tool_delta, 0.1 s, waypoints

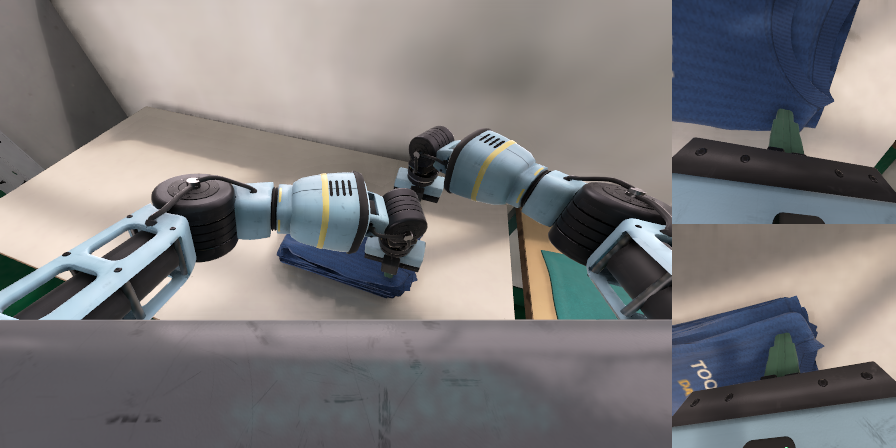R 203 543 471, 0 100 0, 94 0 -35, 0. L 124 544 284, 6 100 2, 94 -5 -34, 0. Base. Head 0 52. Camera 1433, 0 79 62, 100 0 0

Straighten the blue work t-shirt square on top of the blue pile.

R500500509 L500499508500499500500 B500500500 E497501
